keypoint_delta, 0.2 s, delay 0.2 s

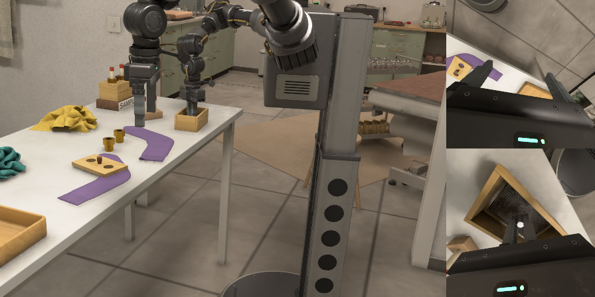R -100 562 1913, 0 100 0, 66 0 -75, 13. L -162 317 1085, 0 100 0, -7 0 -100, 110. Base. Camera 601, 2 34 94, 100 -5 0

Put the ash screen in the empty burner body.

R500506500490500511510500489 B500500500
